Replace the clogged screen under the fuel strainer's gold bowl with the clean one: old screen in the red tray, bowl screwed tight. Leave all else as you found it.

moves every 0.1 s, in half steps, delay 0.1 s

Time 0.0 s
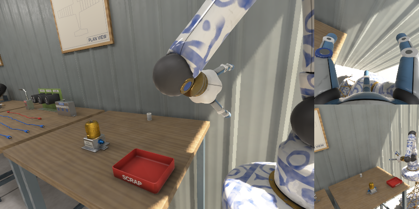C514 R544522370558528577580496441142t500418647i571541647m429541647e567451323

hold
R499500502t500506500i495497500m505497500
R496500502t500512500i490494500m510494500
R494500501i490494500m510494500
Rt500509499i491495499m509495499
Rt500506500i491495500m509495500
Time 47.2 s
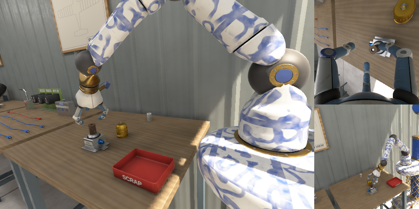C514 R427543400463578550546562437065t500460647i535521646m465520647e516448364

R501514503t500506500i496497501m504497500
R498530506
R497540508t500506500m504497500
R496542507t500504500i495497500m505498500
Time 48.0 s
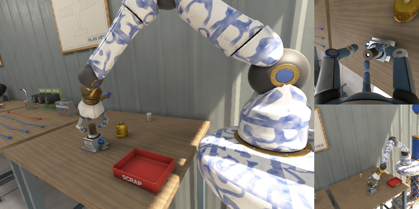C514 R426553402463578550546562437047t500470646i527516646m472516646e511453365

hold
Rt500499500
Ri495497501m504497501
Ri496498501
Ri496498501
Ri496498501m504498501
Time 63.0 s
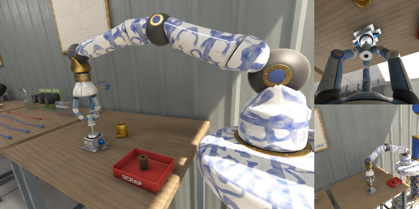C514 R426545402500600500514500401024t500479646i517509647m484509646e505473384

R500524500
R500528500
R500530500
R500530500i492492495m508496496
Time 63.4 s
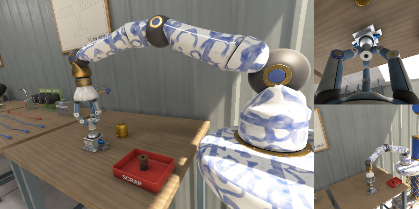C514 R426550402500600500514500401024t500479646i516509646m484509646e504475385

R503522499
R502514501
R500506500
hold
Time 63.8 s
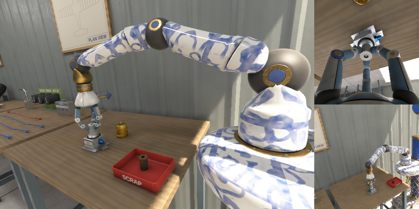C514 R426555401500600500514500401024t500479646i517509646m483509646e504476385

Rt500509497i490492495m509494496
Rt500511496i488492494m511493495
Rt500508497i491493495m509494496
Rt500503499i497498499m503498499
R502500501500502500500t500499500i501500500m499500500
Rt500498500m499501500
R500496500500498500500t500498500i502501500m498501500
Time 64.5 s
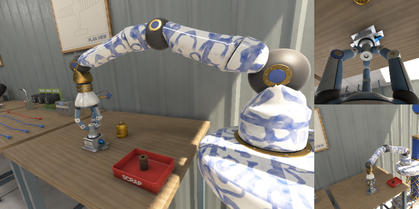C514 R426555402500600500513500401026t500478647i518510647m483510647e504476385

R500478500t500497500i502501500
R502460501t500495500i506503500m494503500
R507448504500496500500t500489500i510506500m490506500
R511450509500492500500t500485500i514509500m485509500
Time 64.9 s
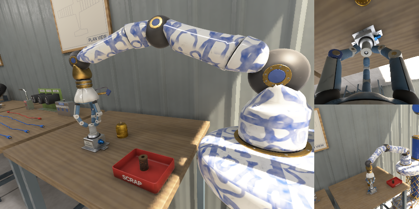C514 R427550402500600500514500401034t500473647i521512647m479512647e504475385

R522468521500482500500t500482500i516510500m484510500
R534486532500472500500t500482500i517510500m483510500
R541496539500466500500t500489500
R545500541500464500500
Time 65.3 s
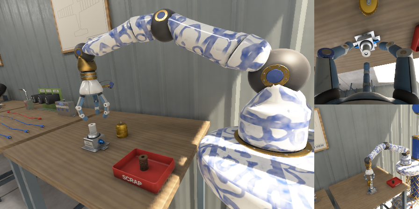C514 R432544407500600500529500404076t500453647i539522647m461523647e509470387

R545502541500462500500
R547504542500462500500
R545502541500462500500
R546504539498464499500
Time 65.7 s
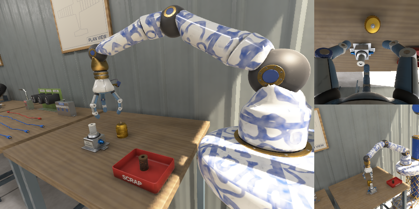C514 R441545415500600500554501416084t500450647i543525647m457525647e516466393

R543514537498466499500
R538524534500470500500
R525534524500480500500
R514538511500490500500
